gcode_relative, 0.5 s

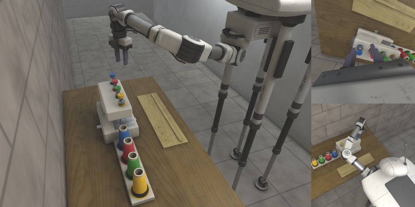R 760 -147 299, 0 0 -100, -51 86 0, 42. Base. Camera 949 869 775, -27 -77 -58, -94 33 0

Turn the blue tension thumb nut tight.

G91 G1 X-31.4 Y0.1 Z17.7 A0.0 B0.0 C0.0 S60.2
